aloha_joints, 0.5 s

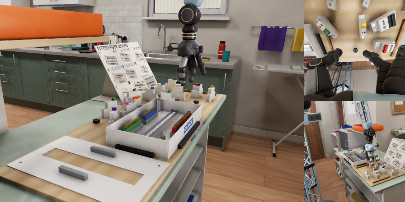R joints 69 71 8 99 -39 15 98, 342 -534 127, -3 1 -100, -58 -82 1, 61, tips 0 -49 176, 30 124 158, 0 36 177, -30 124 158. Torso joints 960. Camera 584 564 352, -7 -96 -29, -100 7 2
[1.198, 1.233, 0.148, 1.734, -0.682, 0.257, 1.709, 0.40, 0.000, -0.049, 0.176, 0.030, 0.124, 0.158, 0.000, 0.036, 0.177, -0.030, 0.124, 0.158, 0.960]

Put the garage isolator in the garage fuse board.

[1.432, 1.283, 0.253, 1.589, -0.754, 0.364, 1.479, 0.46, 0.000, -0.048, 0.176, 0.030, 0.125, 0.157, 0.000, 0.046, 0.178, -0.030, 0.125, 0.157, 0.960]
